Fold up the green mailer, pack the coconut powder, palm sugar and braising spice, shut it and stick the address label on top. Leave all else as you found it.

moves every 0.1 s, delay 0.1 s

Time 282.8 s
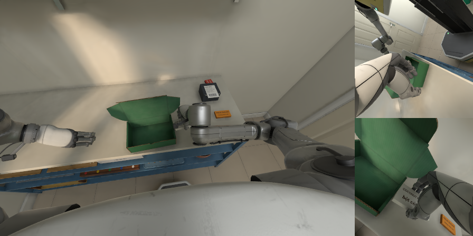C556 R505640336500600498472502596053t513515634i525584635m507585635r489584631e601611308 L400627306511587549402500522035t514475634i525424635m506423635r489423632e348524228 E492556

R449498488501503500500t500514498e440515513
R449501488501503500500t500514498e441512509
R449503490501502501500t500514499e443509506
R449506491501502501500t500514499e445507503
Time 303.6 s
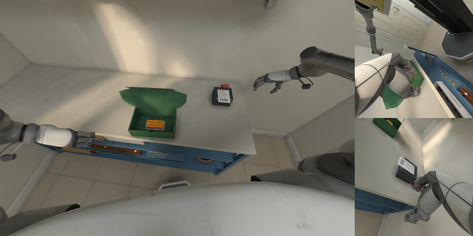C556 R631634390507598516409500541076t511505634i525597635m507597635r488597632e643551295 L400626306511587549402500522035t514475634i525424635m506423635r489423632e348524228 E492556

B482439580
B482442576
B483446570
B485452562
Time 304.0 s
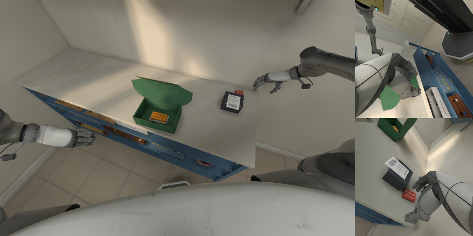C556 R630634391507599516409500541076t511505634i525597635m507597635r488597632e641551296 L399626306511587549402500522035t514475634i525424635m506423635r489423632e347524228 E492556

B487460553
B490468542
B492476531
B495486518
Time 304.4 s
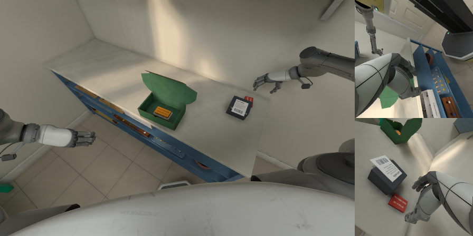C556 R630634391507599516409500541076t511505634i525597635m507597635r488597632e641551296 L399626306511587549402500522035t514475634i525424635m506423635r489423632e347525228 E492556

hold
hold
hold
hold
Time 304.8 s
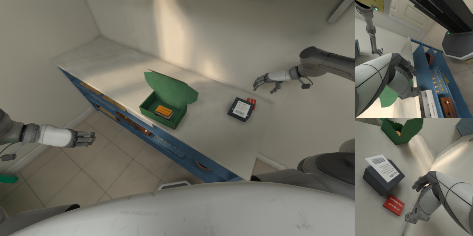C556 R630634391507599516409500541076t511505634i525597635m507597635r488597632e642551295 L399626306511587549402500522035t514475634i525424635m506423635r489423632e347524228 E492556

hold
hold
hold
hold
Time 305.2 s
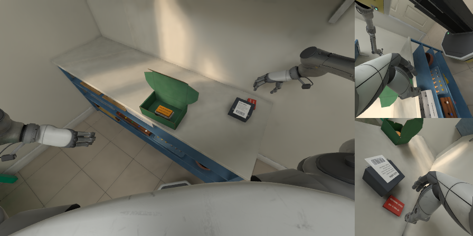C556 R630634390507599516409500541076t511505634i525597635m507597635r488597632e642551295 L400626306511587549402500522035t514475634i525424635m506423635r489423632e348524228 E492556

hold
R498515499
R498532500
R497542500
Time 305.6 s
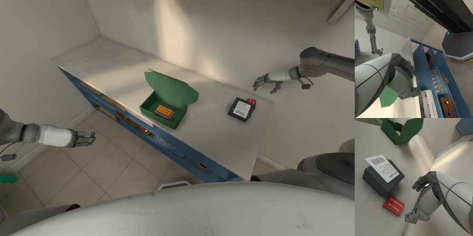C556 R630636391507598516409500541076t511505634i525597635m507597635r488597632e642552296 L400626306511587549402500522035t514475634i525424635m506423635r489423632e348524228 E492556

R497539501
R498524500
R499508499
hold
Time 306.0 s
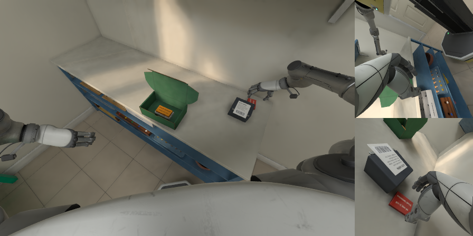C556 R629651391506599515409500541076t511505634i525597635m507597635r488597632e639562298 L400626306511587548402500522035t514475634i525424635m506423635r489423632e348524228 E492556

hold
R500498499
hold
hold
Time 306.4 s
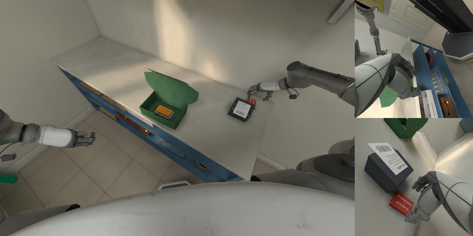C556 R629651391507598516409500541076t511505634i525597635m507597635r488597632e639563299 L400626306511587549402500522035t514475634i525424635m506423635r489423632e348524228 E492556

R499498500
hold
hold
hold
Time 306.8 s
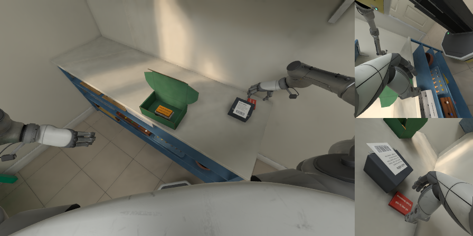C556 R629651391507599516409500541076t511505634i525597635m507597635r488597632e639563299 L400626306511587549402500522035t514475634i525424635m506423635r489423632e348524228 E492556

R498513500
R497527501e489517512
R497529501e488518513
R499521501e491515508
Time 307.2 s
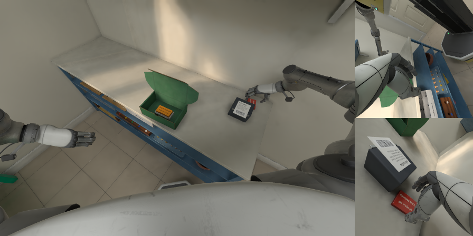C556 R628658392507599516409500541076t511505634i525597635m507597635r488597632e637566301 L400626306511587549402500522035t514475634i525424635m506423635r489423632e348524228 E492556

R499518499
R499515498
R500509498
hold
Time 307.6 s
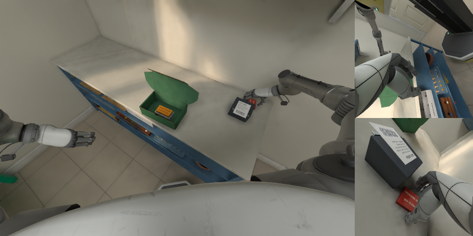C556 R628665392507599516409500541076t511505634i525597635m507597635r488597632e634572303 L400626306511587549402500522035t514475634i525424635m506423635r489423632e348524228 E492556

hold
Rt500501500i500498500m500498500r500499500
Rt501505500i500495500m500495500r500495500
Ri500495500
Rt501504500i500495500m500495500r500495500
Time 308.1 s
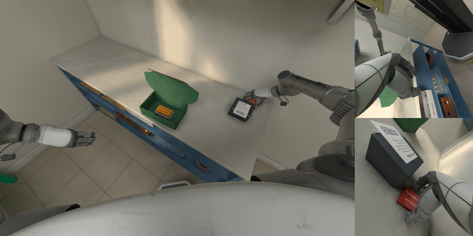C556 R628666392507599516409500541070t512508634i525594635m507594635r488594632e634572303 L400626306511587549402500522035t514475634i525424635m506423635r489423632e348524228 E492556

R499499499t501504500i500495500m500495500r500495500
Rt501504500i500495500m500495500r500495500
Rt501504500i500495500m500495500r500495500
Rt501504500i500495500m500495500r500495500
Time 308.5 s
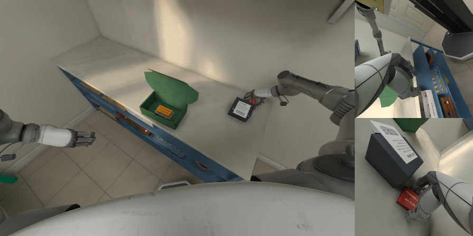C556 R628666392507599516409500541059t512513634i525587635m507588635r488588632e634572303 L400626306511587549402500522035t514475634i525424635m506423635r489423632e348524228 E492556

Rt501504500i500495500m500495500r500495500
Rt501504500i500495500m500495500r500495500
Rt500501500i500499500m499500500r500495500
Rt500506500i500498500m500500499
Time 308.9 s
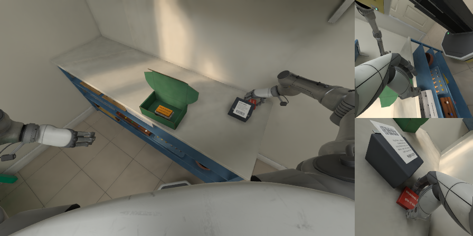C556 R628666392507599516409500541052t513515634i525583635m507583636r488581632e634572303 L400626306511587549402500522035t514475634i525424635m506423635r489423632e348524228 E492556

Rt501512499i499496499m500498499
Rt501514498i499494499m500497499r500498499
Rt501513498
Rt501513498i500492499m500495499
Rt501513498r500499500
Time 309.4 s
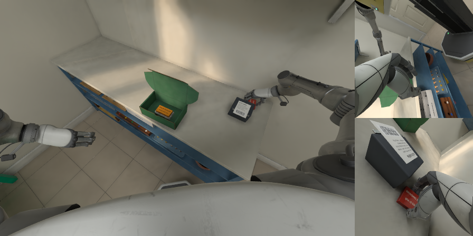C556 R628666392507598516409500541051t513517634i525583635m506584635r488580631e634572303 L400626306511587549402500522035t514475634i525424635m506423635r489423632e348524228 E492556

Rt500513498
Rt500513498
Rt500513498
Rt500513498
Rt500513498
Rt500513499
Rt500513499
Rt500513498
Rt500513498
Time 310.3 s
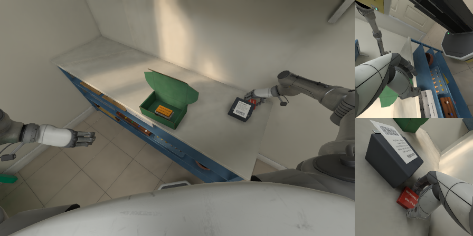C556 R628666392507598516409500541050t513517634i525583635m507583635r488579631e634572303 L400626306511587549402500522035t514475634i525424635m506423635r489423632e348524228 E492556

Rt500513498
R499493498t500513498
R499481498t500513498
R500471499t500513498
R501467499t500513498
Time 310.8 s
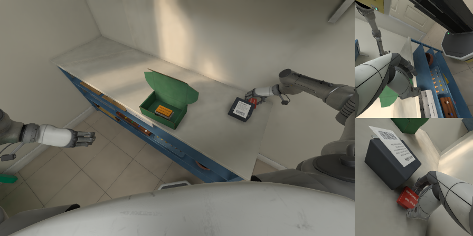C556 R628661391507598516409500541050t513517634i525583635m507583635r488579631e635570302 L400626306511587549402500522035t514475634i525424635m506423635r489423632e348524228 E492556

R500468499500499500500t500513498
R499469499t500513498
R491468497500504500500t500513498e508473494
R477466494500512499500t500513498i499492499
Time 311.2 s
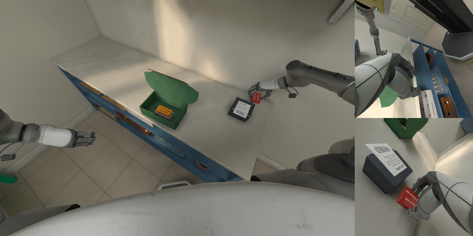C556 R628649392507598516409500540050t513517634i525583635m507583635r488579631e639562299 L400626306511587549402500522035t514475634i525424635m506423635r489423632e348524228 E492556

R464466490500517499500t500513498
R457470485500518500500t500513498
R456476483500517500500t500513498
R457485480500515501500t500513498
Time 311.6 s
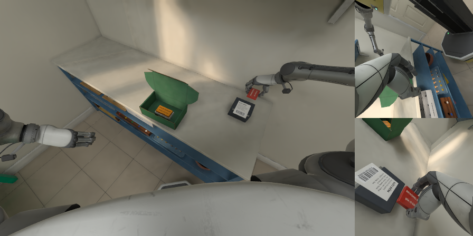C556 R614636387513598513420502560050t513517634i525583635m507583635r488579631e643545293 L400626306511587549402500522035t514475634i525424635m506423635r489423632e348524228 E492556

R457492478500514501500t500513498e506500487
R457495475500514501500t500513498e506514488
R455496474500515500500t500513498
R454498473501515500500t500513498
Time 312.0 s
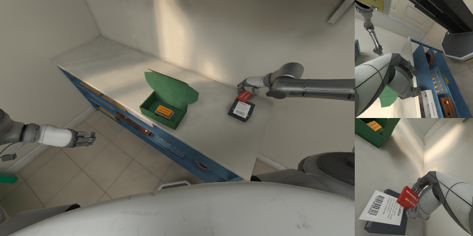C556 R596633378515598510434503575050t513517634i525583635m507583635r488579631e646543287 L400626306511587549402500522035t514475634i525424635m506423635r489423632e348525228 E492556

R454500473501515500500t500513498
R455501474501514500500t500513498
R455502474501514500500t500513498
R455503474501514500500t500513498
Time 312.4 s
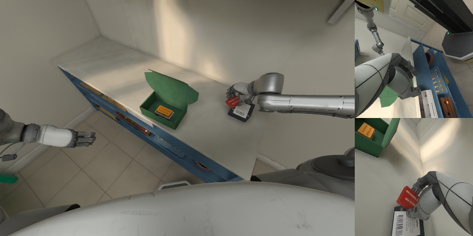C556 R578633367518598508451502587050t513517634i525583635m507583635r488579631e646552287 L400627306511587549402500522035t514475634i525424635m506423635r489423632e348525228 E492556

R455504474500514500500t500513498e484538523
R454504475500513500500t500513498e476541529
R453505476500513499500t499513498e471545532
R453504477500514499500t499513498e463548534
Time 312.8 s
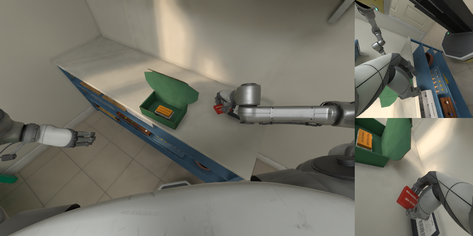C556 R559635356519598505470501595050t513517634i525583635m507583635r488579631e640568295 L400626306511587549402500522035t514475634i525424635m506423635r489423632e348524228 E492556

R452505479500514500500t499513498e454550534
R451505482500514500500t499513498e448542537
R450505485500514499500t499513498e441538538
R449503492500514499500t499513498r501500500e435535535
